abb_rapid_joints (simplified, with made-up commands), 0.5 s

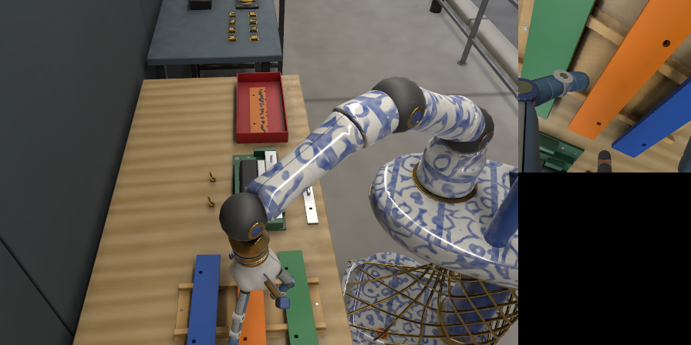R joints -54 51 3 58 0 76 33, 383 482 64, -9 -5 -100, 92 38 -10, 142, tips 0 -26 142, 92 53 133, -91 53 133. Torso joints 522. Base. Camera 237 869 822, 25 -66 -71, -94 -35 -1
MoveAbsJ [-53.7,51.0,2.8,58.1,0.4,76.0,32.7], v10, fine, tool0;
g_MoveTo 142.1;
Set_thumb [0.0,-25.9,142.2];
Set_index [91.9,52.6,132.8];
Set_middle [-91.4,52.6,132.8];
Set_torso [522.1];
Set_base [0.0,0.0,0.0];

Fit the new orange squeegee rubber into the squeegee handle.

MoveAbsJ [-52.5,52.3,2.9,61.9,0.6,70.5,31.4], v80, fine, tool0;
g_MoveTo 142.0;
Set_thumb [0.0,-25.8,142.1];
Set_index [91.8,53.0,132.4];
Set_middle [-92.0,52.8,132.6];
Set_base [0.1,0.0,0.0];
